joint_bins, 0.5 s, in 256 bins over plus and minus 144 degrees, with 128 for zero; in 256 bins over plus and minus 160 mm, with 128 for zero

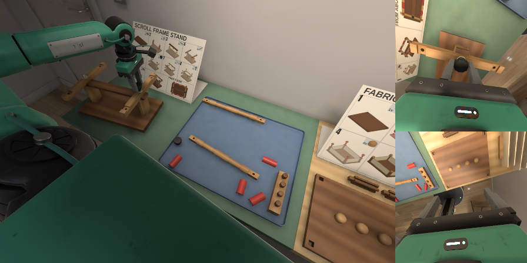R joints 116 65 -94 119 -70 102 -125, 462 -319 388, 0 0 -100, 0 -100 0, 110. L joints 65 93 -71 105 -91 84 125, 441 595 186, 0 1 -100, -92 -38 -1, 34. Torso joints 670. Base. Head 37 53. Camera 113 45 653, 48 36 -80, 60 -80 0

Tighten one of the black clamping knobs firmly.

128 128 128 128 128 128 128 255 126 128 130 128 128 127 76 1 128 128 128 128 128 128
